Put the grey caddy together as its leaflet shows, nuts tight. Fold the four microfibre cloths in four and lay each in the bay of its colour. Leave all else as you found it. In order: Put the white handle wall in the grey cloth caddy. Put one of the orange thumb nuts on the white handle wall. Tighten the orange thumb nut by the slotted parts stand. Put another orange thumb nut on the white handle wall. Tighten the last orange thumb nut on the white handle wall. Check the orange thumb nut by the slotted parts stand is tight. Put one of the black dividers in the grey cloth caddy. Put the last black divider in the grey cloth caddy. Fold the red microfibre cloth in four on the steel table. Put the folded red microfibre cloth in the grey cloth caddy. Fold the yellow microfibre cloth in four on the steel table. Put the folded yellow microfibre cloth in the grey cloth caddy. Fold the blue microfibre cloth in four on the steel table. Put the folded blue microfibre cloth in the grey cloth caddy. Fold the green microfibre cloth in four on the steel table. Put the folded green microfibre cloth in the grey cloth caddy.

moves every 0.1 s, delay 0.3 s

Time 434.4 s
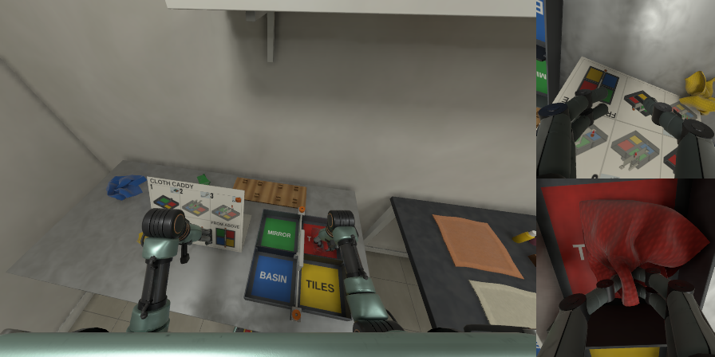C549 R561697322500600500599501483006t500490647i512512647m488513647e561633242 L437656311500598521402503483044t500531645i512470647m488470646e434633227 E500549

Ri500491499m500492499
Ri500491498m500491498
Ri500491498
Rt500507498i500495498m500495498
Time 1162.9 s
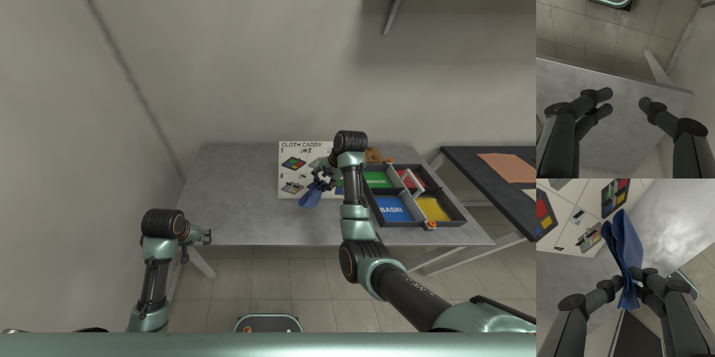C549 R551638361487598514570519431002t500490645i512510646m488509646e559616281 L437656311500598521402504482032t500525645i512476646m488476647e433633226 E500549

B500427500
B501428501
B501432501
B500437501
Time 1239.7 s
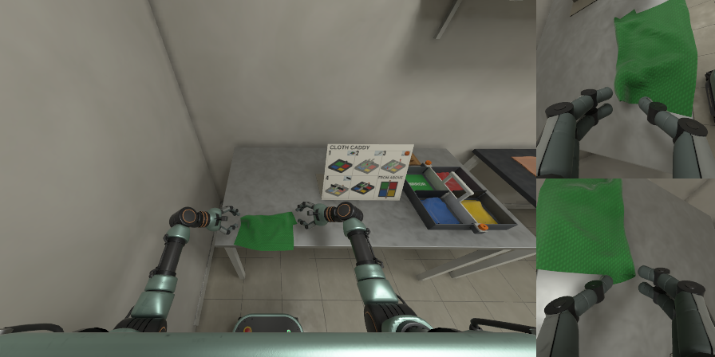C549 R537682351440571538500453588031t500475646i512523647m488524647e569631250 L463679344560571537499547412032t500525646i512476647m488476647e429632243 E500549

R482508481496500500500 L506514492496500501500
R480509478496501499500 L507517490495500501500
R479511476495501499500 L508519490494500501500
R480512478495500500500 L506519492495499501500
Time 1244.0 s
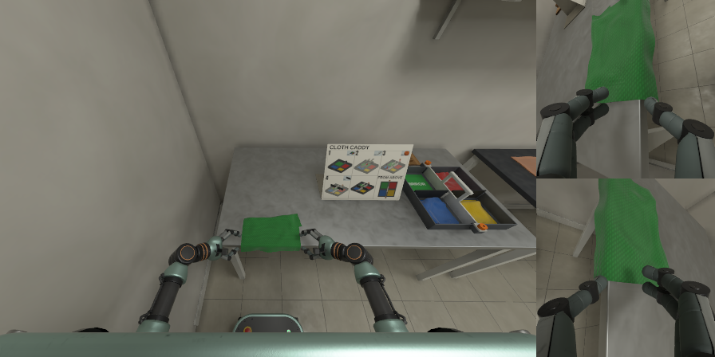C549 R541692323438559551499434575042t500469646i512528647m488529647e577629217 L463692322562560551498566425043t500531646i512471647m488471647e426630217 E500549

R501517483519499501500 L499517483518502498500
R499519485519499501500 L501520484518502498500
R498518485518498501500 L501518486518502498500
R499515488516498501500 L501515488516501499500
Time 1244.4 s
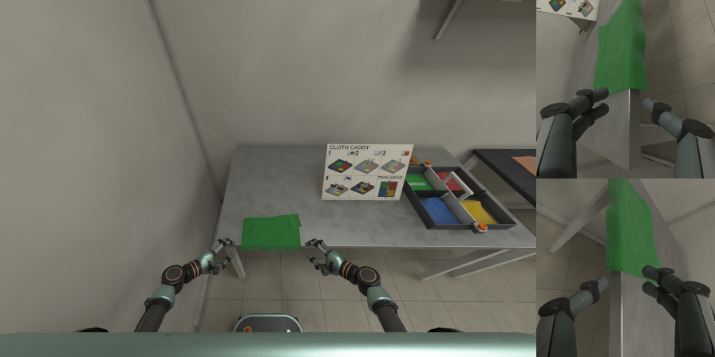C549 R544695316436546561498419559042t500469646i512528647m488529647e579628211 L459695316565545561498581441042t500531645i512471647m488471647e424629212 E500549

R499512491512499501500 L501511491513501499500
R500506496507500500500 L500505495507500500500
hold
hold
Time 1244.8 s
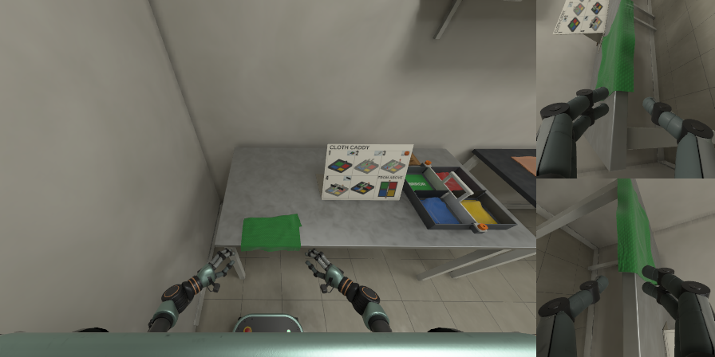C549 R544702309434527570499406535042t500469646i512528647m488529647e575629215 L460703310567527569500593464042t500531645i512471647m488471647e427630215 E500549

hold
R496501508t500498500i500503500m500503500 L504502508t500502500i500497500m500497500
R492503516500499501500 L508504517
R490504522 L511505522501501500500m500498500
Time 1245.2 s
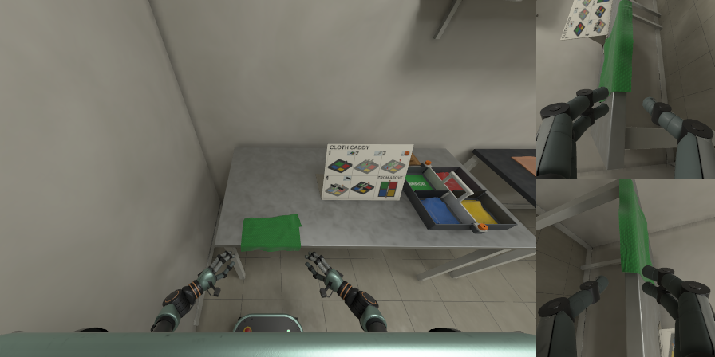C549 R544703309434524571499405531042t500469646i512528647m488529647e575630215 L459703309567524570500595468042t500531645i512471647m488471647e427630216 E500549

R490505523 L511505522
R489504521500500500500 L511504521
R487502520 L512502519
R486501518 L513500518
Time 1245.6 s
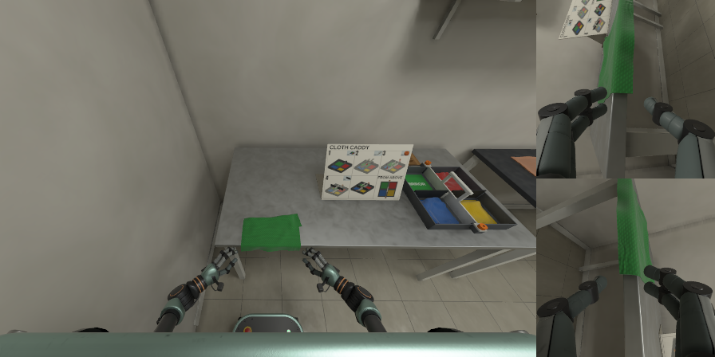C549 R541705315433523570500405531046t500468646i512531647m488531647e572632224 L463705316568523570500595469047t500532645i512468647m488469647e430632224 E500549

R486499517 L514499516
R488496510 L513496511
R493493502 L508493502
R497491494 L503491494
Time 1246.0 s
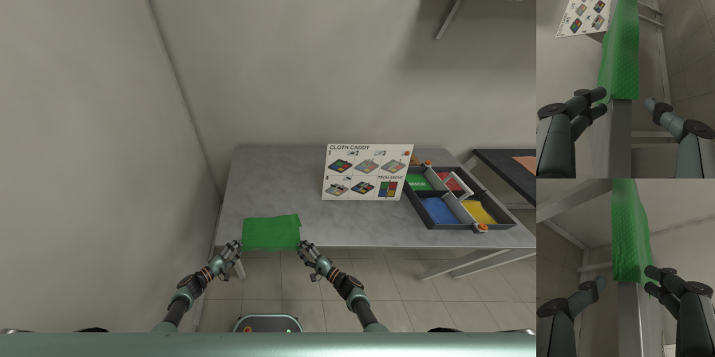C549 R536706323433523571500405531047t500468646i512531647m488531647e568633231 L468706324568523570499595469047t500532645i512468647m488469647e434633232 E500549

R498490490t500501500i500499500m500499500 L501490489t500499500i500502500m500501500
R499489491 L500488491i500501500
R500488495 L500488495t500500501
R501488497t500505499i500495499m500496499 L500488498t500495499i500505499m500505499
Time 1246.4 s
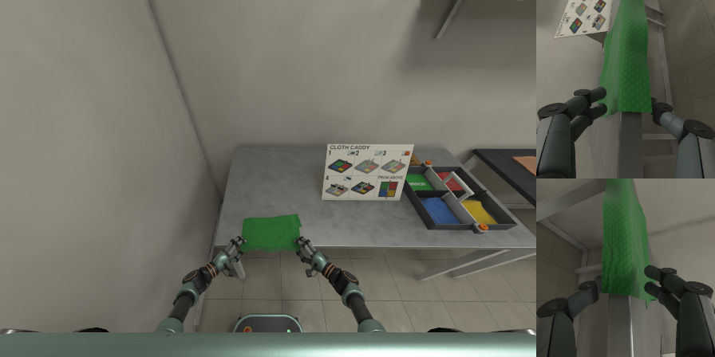C549 R533703324433523570500405531047t500468646i512531647m488531647e567632227 L471704324568524570499595469047t500532645i512468647m488469647e435633227 E500549

R501488498t500502500i500498500m500498500 L500489498t500499500i500501500m500501500
R500493498t500505499i500495499m500496500 L500493498t500493499i500506499m500505499
Rt500499500i500501500m500500501 Lt500501500i500499500m500499500
Li500499500
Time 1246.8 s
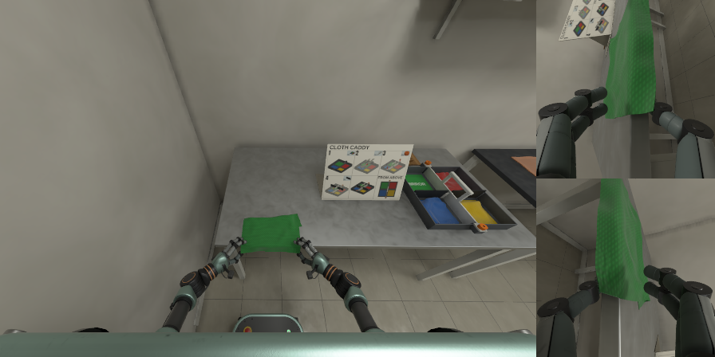C549 R533699322433523570500405531042t500470645i512529647m488529646e568632222 L471699323568524570499595469042t500530645i512471647m488471646e434632222 E500549

R500499499m500501500
hold
hold
R500500499t500501500i500498500m500498500 Lt500499500i500502500m500501500
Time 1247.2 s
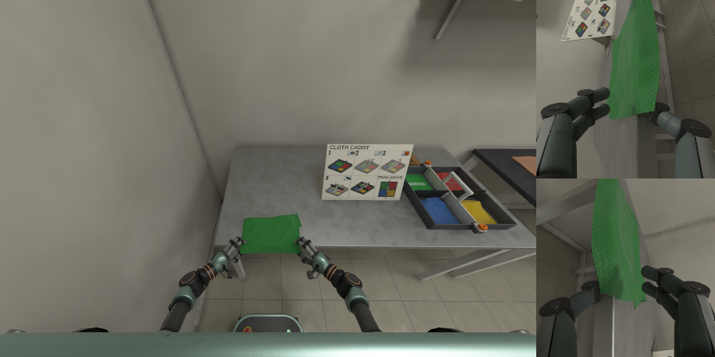C549 R533698322433523570500405531040t500471645i512528647m488529647e568632221 L471698322568523570499595469041t500529645i512472647m488472646e434632222 E500549

R500501498t500502500 L500500498t500498500
Rt500509498i500493498m500492498 L500501497t500491498i500507498m500507499
R500501498t500504500i500495500m500495500 Lt500496500i500505500m500504500
Rt500504500m500495500 L500500498t500496500i500504500m500504500
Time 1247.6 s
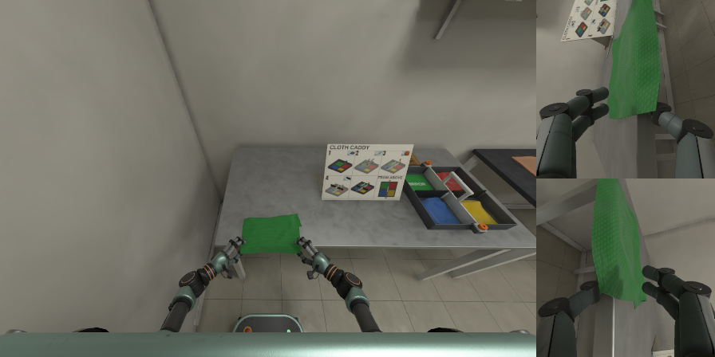C549 R533698322433523570500405531039t500471645i512528647m488527647e568632221 L471698322568523570499595469040t500529645i512472647m488472646e434632222 E500549

R499500498t500502501i500497501m500497501 L500500498t500498501i500503501m500503501
R499500498t500503501i500496501m500496501 L500501497t500497501i500504501m500504501
Rt500504500i500495500m500495500 Lt500496500i500504500m500504500
R500501498t500504500i500495500 L500500498t500496500i500505500m500505500
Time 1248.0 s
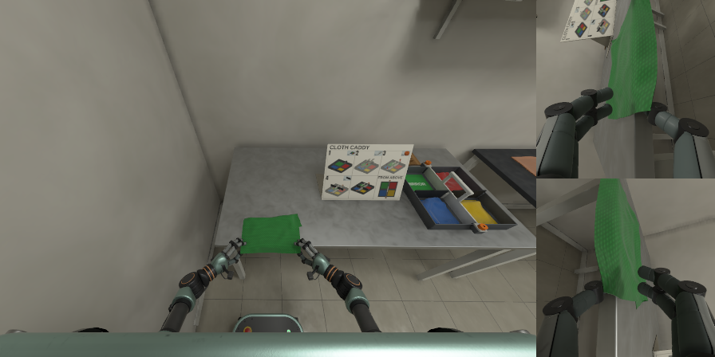C549 R533698321433523570500405531028t500477645i512523646m488522646e568632221 L471699322568523570499595469030t500524645i512477646m488476646e434632222 E500549

Ri500497499m500497499 L501500498t500495500i500506500m500505500
R500501498t500509498i500493498m500493498 L501501497m500505500
Rt500502500i500499500m500499500 Lt500496500m500504500
Rt500507498i500494499m500494499 Lt500495498i500505498m500505498
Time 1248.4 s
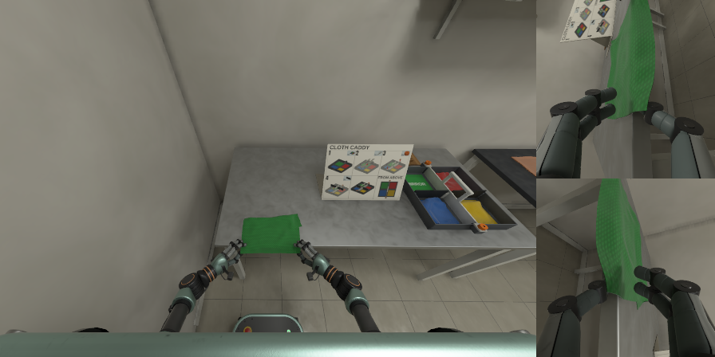C549 R533699321433523570500405531020t500480645i512518647m488518647e568632221 L471699321568523570499595469022t500520645i512482647m488481647e434632222 E500549

Rt500500501i500500501m500500501 Lt500498500i500501500m500502500
Rt500505499i500496499m500496499 Lt500495498i500505498m500505498
Rt500497501i500502501m500501501 Lt500490496i500509497m500508497
Rt500498501i500501501 Lt500502501i500500501m500499501
